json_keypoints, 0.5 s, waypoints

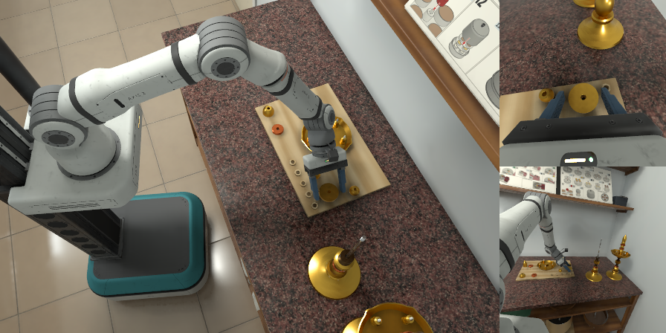R 697 -102 40, 14 -65 -75, -98 -22 1, 70. Base. Camera 456 -515 1060, 2 45 -89, 100 -8 -2
{"arm": {"points": [680.7, -24.1, 130.1, 741.4, -92.4, 40.2, 653.4, -111.9, 40.7]}, "base": [0.0, 0.0, 0.000]}

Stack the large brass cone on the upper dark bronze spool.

{"arm": {"points": [680.7, -24.2, 129.8, 728.7, -95.2, 39.9, 666.1, -109.1, 40.3]}, "base": [-0.2, 0.0, 0.000]}
